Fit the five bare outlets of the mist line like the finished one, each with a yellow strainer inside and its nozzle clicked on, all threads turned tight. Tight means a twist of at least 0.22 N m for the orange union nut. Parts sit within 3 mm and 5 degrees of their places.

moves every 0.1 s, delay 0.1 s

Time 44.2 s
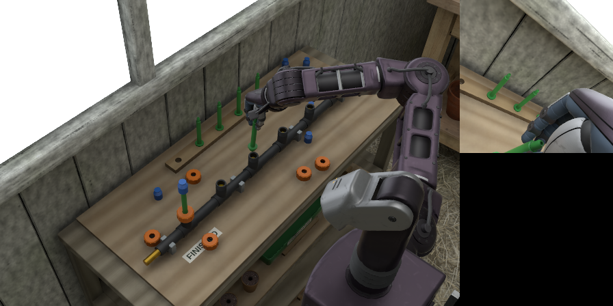C547 R520717474500600500452500588006t513529605i520548605m506546605r492534552l482533547e600672456

R500520501502500497500t500501500
R499522500t500505499i500497499m500499499
R499516499t501508498i499496499m500497499r500500499l500500499
Rt501507498m500498499r500500498l500500498
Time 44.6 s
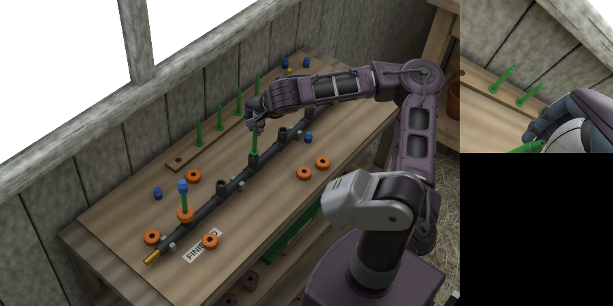C547 R520724475503600502452500588006t512529604i520548605m505547605r492534553l482534548e598674457

R500501498t501505499
Rt501504499i500497499r500501498
R500500499
Rt501503499m500499500
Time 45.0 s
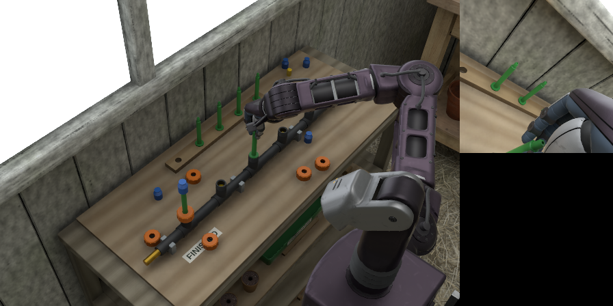C547 R520725475503600502452500588005t512529604i520547606m505547605r492535551l482534546e598674457

Rt500502499r500499501
Ri499498499m501500500l501500501
R499501500r500499502
hold
Rt501507498i499497499m500498499
